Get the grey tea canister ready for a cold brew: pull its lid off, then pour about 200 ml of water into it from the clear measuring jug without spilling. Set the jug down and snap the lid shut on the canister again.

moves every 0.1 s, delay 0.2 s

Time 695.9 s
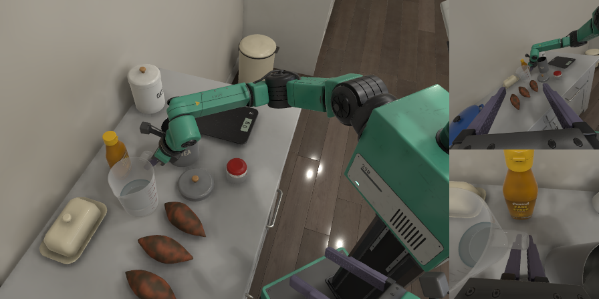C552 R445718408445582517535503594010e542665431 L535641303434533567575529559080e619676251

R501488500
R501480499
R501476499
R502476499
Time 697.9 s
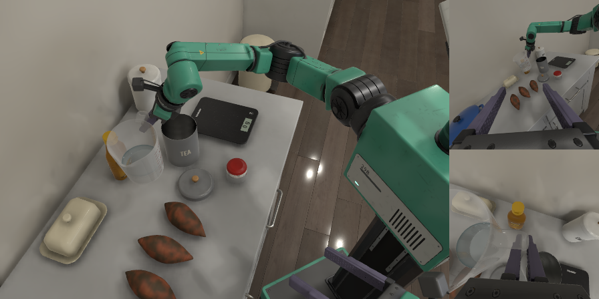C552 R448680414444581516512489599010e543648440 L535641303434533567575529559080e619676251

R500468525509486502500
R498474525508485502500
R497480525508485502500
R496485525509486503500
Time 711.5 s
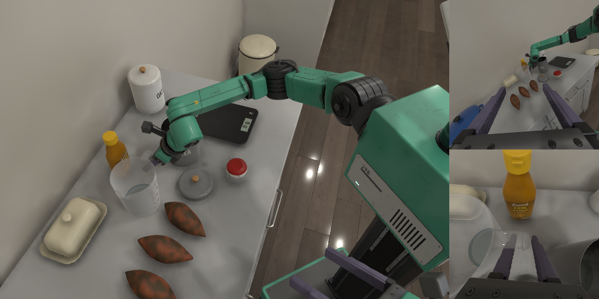C552 R446717407444581518537504593032e541659434 L535641303434533567575529559080e619676251

R512483496
R517476495
R521469495e505479511
R521462494e504472511
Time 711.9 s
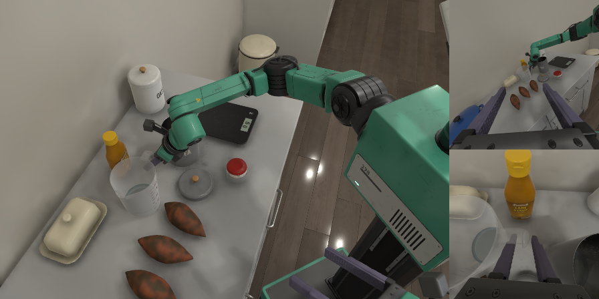C552 R448714407444581518537504593032e541656436 L535641303434533567575529559080e619676251

R521459493500500499500e503472509
R527469492500498496500e510495507
R534484492499497494500e516514505
R540501493499496492500e519521503
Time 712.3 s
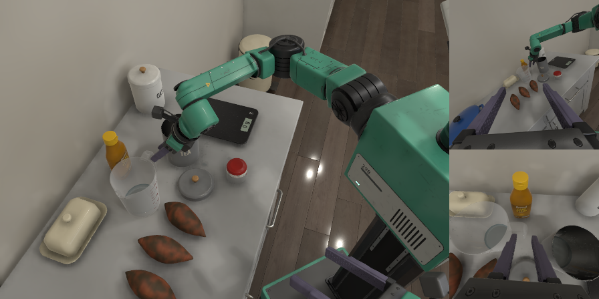C552 R456698404444581519537504593032e544644441 L536641303434533567575529559080e619676252

R542515492499495490500
R537522492499495491500
R530524494500496493500
R520521496500497495500
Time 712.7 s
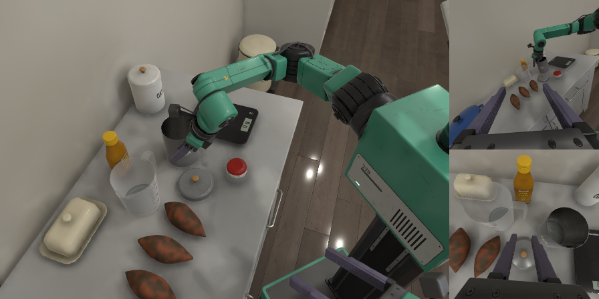C552 R472698400452587514531502595032e552653442 L536641302434533567575529559080e619676251

R511517498499498496500
R505510499
hold
hold
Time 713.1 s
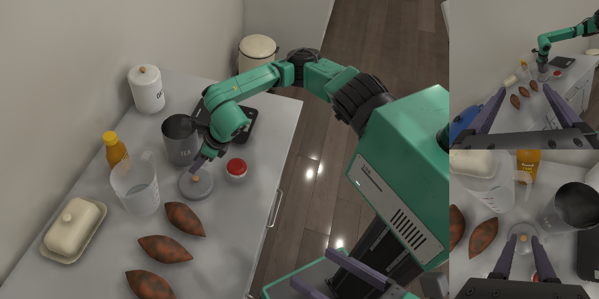C552 R481707398459590511526500597032e557656443 L535641302434533567575529559080e619676251

hold
hold
hold
hold
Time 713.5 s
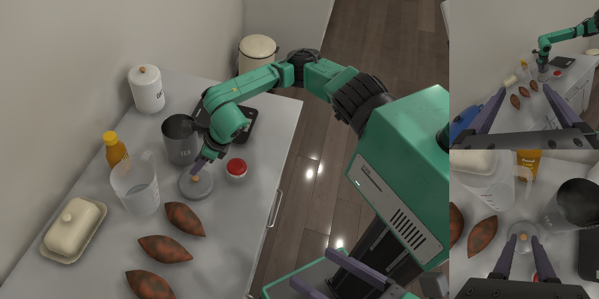C552 R481708398459591511526500597032e557657443 L535641302434533567575529559080e619676251

R500500501
hold
R501499500
hold
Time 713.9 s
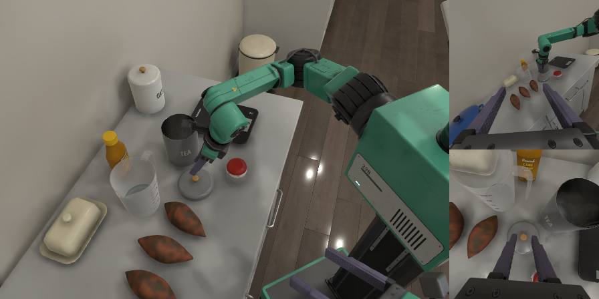C552 R481708398459591511526500597032e557657443 L535641302434533567575529559080e619676251

hold
R500510500500500500515
R499522501
R499527501
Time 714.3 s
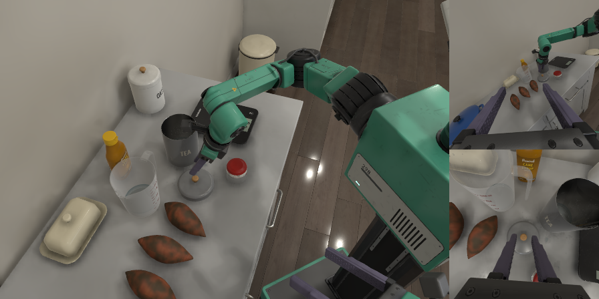C552 R481708398459591511526500597032e557657443 L535641302434533567575529560080e619676251

R500527501
R501523500
R501517500
R501508500
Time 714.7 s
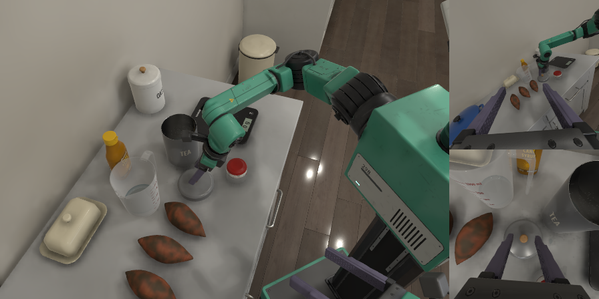C552 R480719398460591511526500597047e556658442 L535641302434533567575529560080e619676251

R501502500
hold
hold
R502499500500500500460
